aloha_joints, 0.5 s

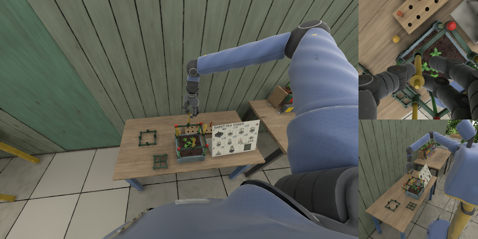R joints 100 41 -117 109 -68 0 -62, 720 -246 375, 1 -1 -100, -80 -61 -1, 11, tips 0 -15 177, 15 25 178, -15 12 179. Torso joints 905. Base. Camera 134 -25 1037, 63 -15 -76, -23 -97 0
[1.753, 0.723, -2.047, 1.894, -1.194, 0.001, -1.080, 0.07, 0.000, -0.015, 0.177, 0.015, 0.025, 0.178, -0.015, 0.012, 0.179, 0.905, 0.000, 0.000, 0.000]

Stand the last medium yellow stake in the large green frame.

[1.736, 0.727, -2.049, 1.894, -1.175, -0.021, -1.084, 0.00, 0.000, -0.006, 0.174, 0.015, 0.024, 0.178, -0.015, -0.003, 0.171, 0.905, 0.000, 0.000, 0.000]
